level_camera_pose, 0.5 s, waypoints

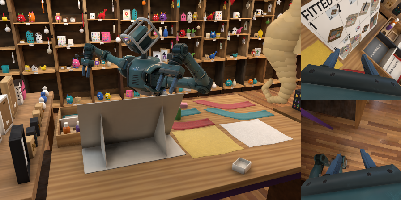R -496 420 1786, -19 97 -18, -69 0 73, 55. L 63 323 1073, -38 81 -45, -76 0 65, 65. Base. Camera 560, 0 33 94, 100 1 0
R376605697481597482431500573055 L516581518462581455424500565065 B500500500

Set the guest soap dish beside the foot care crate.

R376605696 L537587506477577441408502539069
